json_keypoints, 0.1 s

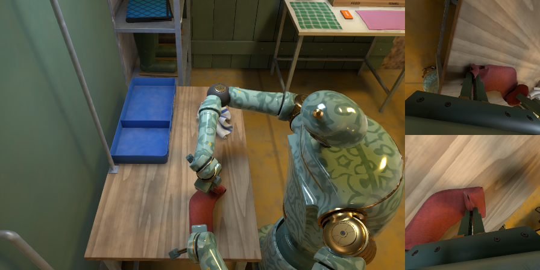R 437 -72 858, -16 -24 -96, -51 -81 29, 5. L 482 127 818, 5 -46 -88, 10 -88 47, 6. Base. Camera 474 552 1796, 0 -69 -72, -100 -1 1
{"right": {"points": [455.7, -43.3, 973.0, 443.3, -62.0, 854.5, 430.5, -82.1, 861.6]}, "left": {"points": [476.1, 182.4, 924.5, 483.5, 115.3, 824.4, 480.9, 137.9, 812.4]}, "base": [0.0, 0.0, 0.000]}

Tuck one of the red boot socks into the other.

{"right": {"points": [469.1, -7.0, 951.2, 453.0, -35.7, 835.2, 442.3, -55.5, 844.1]}, "left": {"points": [475.8, 182.8, 924.4, 483.3, 114.9, 824.8, 480.6, 139.1, 811.9]}}
